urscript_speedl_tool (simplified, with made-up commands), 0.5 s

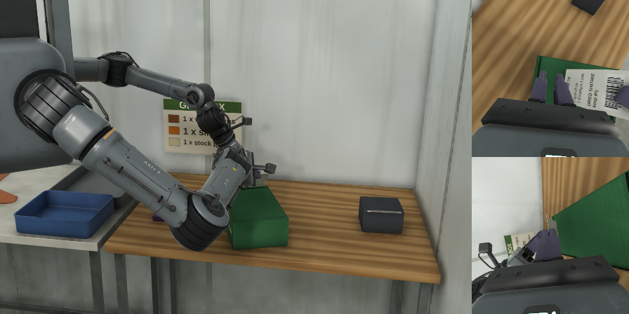R 59 573 1525, 35 47 81, 8 85 -53, 0. L 46 604 1644, 57 82 10, 17 0 -98, 19. Base. Camera 766, 0 32 95, 100 -1 0

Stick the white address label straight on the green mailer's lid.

right: speedl(in_tool([-0.012, 0.004, 0.010, 0.00, -0.01, 0.00]), a=5)
right: rq_move(255)
left: speedl(in_tool([0.000, 0.000, 0.000, 0.00, 0.00, 0.00]), a=5)
left: rq_move(203)
set_base([0.000, 0.000, 0.000])
